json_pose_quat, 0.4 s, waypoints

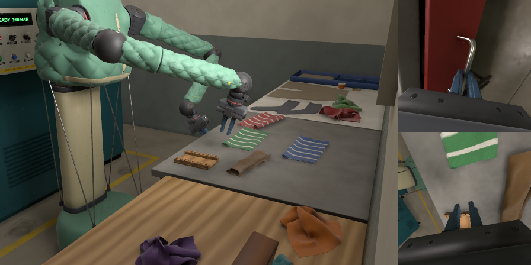R 862 -123 906, -26 -2 -97, 96 6 -26, 20. L 593 237 706, 67 4 -74, -74 -5 -67, 12. Base. Camera 1506 -1450 1393, -48 82 -32, 86 51 2
{"right": {"position": [0.862, -0.123, 0.906], "rotation": [0.089, -0.680, -0.722, 0.094], "gripper": 0.020}, "left": {"position": [0.593, 0.237, 0.706], "rotation": [0.260, -0.681, 0.637, -0.249], "gripper": 0.012}, "base": [0.000, 0.000, 0.000]}

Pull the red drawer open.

{"left": {"position": [0.435, 0.228, 0.706], "rotation": [0.259, -0.680, 0.640, -0.247], "gripper": 0.000}}
